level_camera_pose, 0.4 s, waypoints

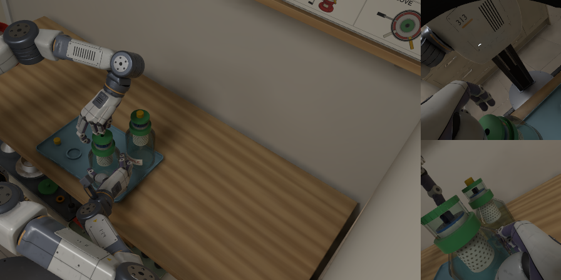R -208 1020 839, -47 32 82, 85 -9 52, 89, tips 15 -3 125, 21 104 125, 4 99 125, -12 96 122, -28 97 106. L -228 895 856, 0 100 0, 70 0 72, 62, tips 19 -8 125, 23 -84 125, 5 -85 125, -10 -41 59, -21 -40 54. Base. Camera 1111, 8 72 69, 99 -11 0
R448755460453532582585491552089t500500500i500500500m500500500r500500500l500500500 L443724464500600500570500572062t500500500i500500500m500500500r500500500l500500500 B500500500

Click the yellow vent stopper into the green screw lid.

R448755460453532582585491552075t498531500i500492502m501490500r500497500l500501500 L427734476500600500516500599060t496499500m501500500r500500505l501501505
